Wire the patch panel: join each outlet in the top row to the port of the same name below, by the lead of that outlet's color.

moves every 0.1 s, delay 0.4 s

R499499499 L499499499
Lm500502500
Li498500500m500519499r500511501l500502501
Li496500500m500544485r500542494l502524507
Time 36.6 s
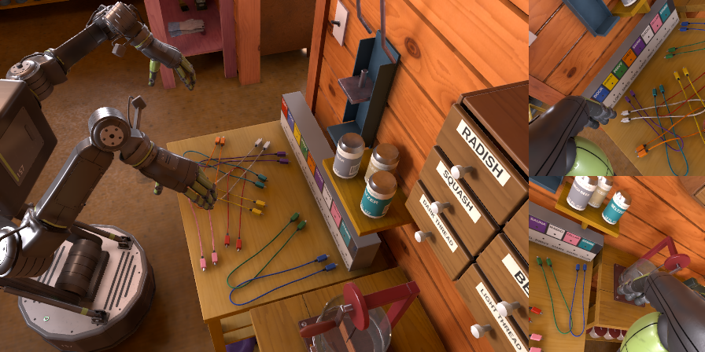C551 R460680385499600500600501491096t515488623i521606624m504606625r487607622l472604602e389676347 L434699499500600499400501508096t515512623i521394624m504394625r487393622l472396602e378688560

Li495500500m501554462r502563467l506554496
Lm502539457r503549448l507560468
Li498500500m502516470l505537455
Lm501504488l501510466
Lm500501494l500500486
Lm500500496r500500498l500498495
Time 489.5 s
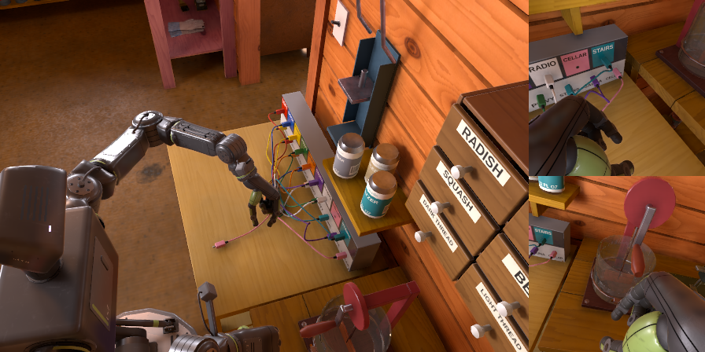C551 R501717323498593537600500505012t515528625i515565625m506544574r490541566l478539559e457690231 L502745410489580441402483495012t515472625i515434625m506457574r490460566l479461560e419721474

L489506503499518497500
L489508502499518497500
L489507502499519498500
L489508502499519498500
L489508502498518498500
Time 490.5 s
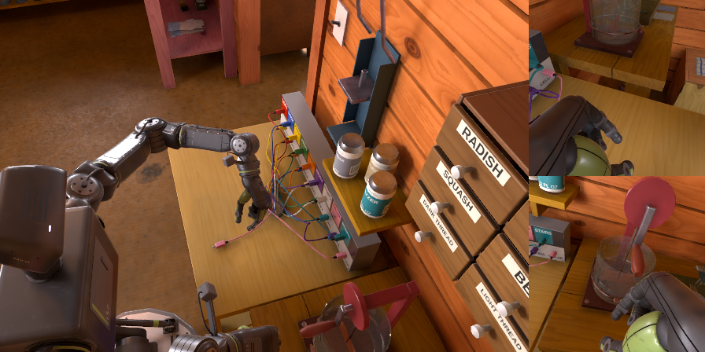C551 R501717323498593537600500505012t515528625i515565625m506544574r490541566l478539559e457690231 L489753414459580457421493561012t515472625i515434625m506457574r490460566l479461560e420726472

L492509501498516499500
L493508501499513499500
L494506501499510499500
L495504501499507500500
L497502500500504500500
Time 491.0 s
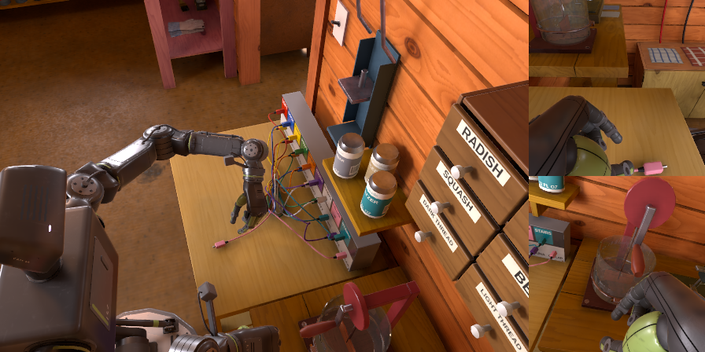C551 R501717323498593537600500505012t515528625i515565625m506544574r490541566l478539559e457690231 L484759416449581470446498584012t515472625i515434625m506457574r490460566l479461560e425730469

L499500499
hold
hold
hold
hold
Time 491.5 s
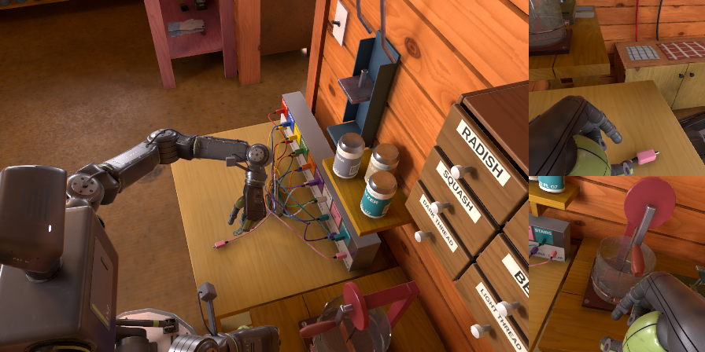C551 R501717323498593537600500505012t515528625i515565625m506544574r490541566l478539559e457690231 L482762417446581476459500591012t515472625i515434625m506457574r490460566l479461560e428732466

R499499499
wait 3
L495503497
L490508495e493500504
L487511495
L485513494499501500500
L485516494
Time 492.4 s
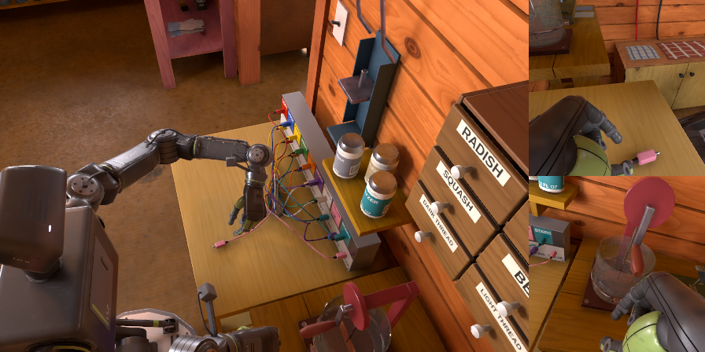C551 R501717323498593537600500505012t515528625i515565625m506544574r490541566l478539559e457690231 L482762416446581476459499591012t515472625i515434625m506457574r490460566l479461560e428732466

L488516495
L491514496
L493511497
L496507499
L498504499
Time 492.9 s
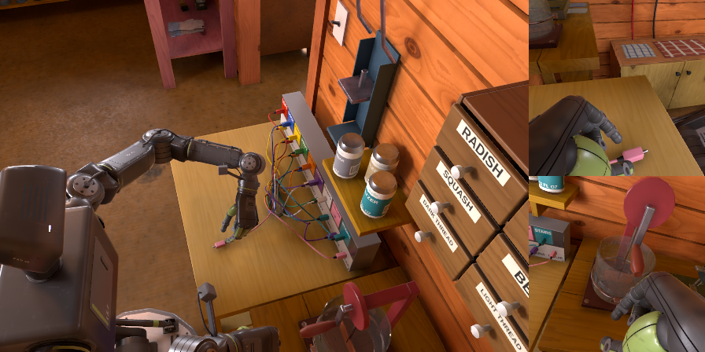C551 R501717323498593537600500505012t515528625i515565625m506544574r490541566l478539559e457690231 L476769413446581476459500591012t515472625i515434625m506457574r490460566l479461560e423734468

hold
hold
L499499500
hold
Lt500494500i500505500
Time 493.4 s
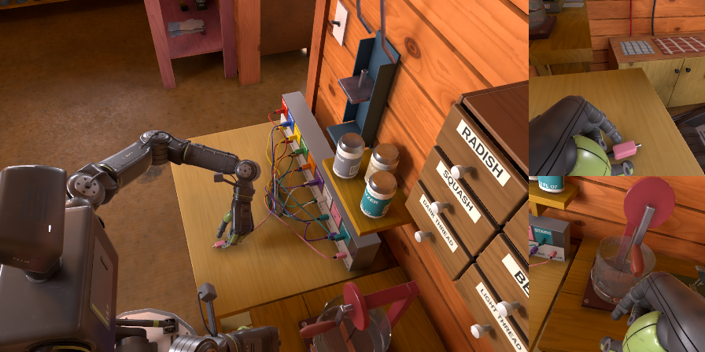C551 R501717323498593537600500505012t515528625i515565625m506544574r490541566l478539559e457690231 L473775412446580476459500591012t515472625i515434625m506457574r490460566l479461560e421736469

hold
Lt500494500i501505500
Lt500494500i501506500
Lt500494500
Lt500495498i500505498m500500499
Lt500490496i501510496m500500497r500500497l500500498
Lt501485494i502515494
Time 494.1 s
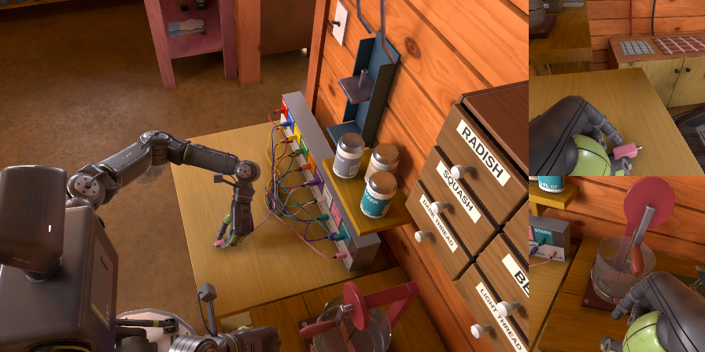C551 R501717323498593537600500505012t515528625i515565625m506544574r490541566l478539559e457690231 L473775412446580476459500591005t515467625i515438626m506457574r490460566l479461560e420736469

Li502513495m500500497r500500497l501500497
Lt502485495i502514495m500500497r500500497
Lm500500497r500500497l501500498
Lm500500497r500500497l500500498
hold
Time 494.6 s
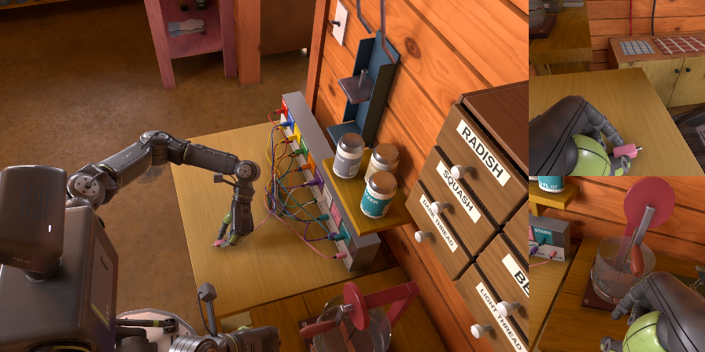C551 R501717323498593537600500505012t515528625i515565625m506544574r490541566l478539559e457690231 L473775412446580476459500591002t515465624i516440625m506457572r490460564l479461558e420736469

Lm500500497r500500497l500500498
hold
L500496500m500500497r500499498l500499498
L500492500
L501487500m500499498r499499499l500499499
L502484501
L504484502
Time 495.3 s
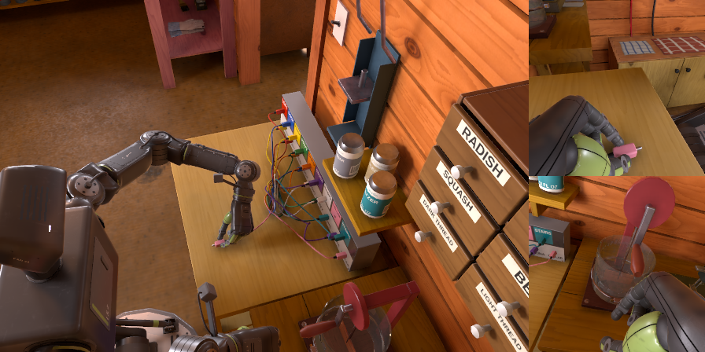C551 R501717323498593537600500505012t515528625i515565625m506544574r490541566l478539559e457690231 L473775412446580476459500591002t515465624i516440625m506456566r491460558l479460553e420736469

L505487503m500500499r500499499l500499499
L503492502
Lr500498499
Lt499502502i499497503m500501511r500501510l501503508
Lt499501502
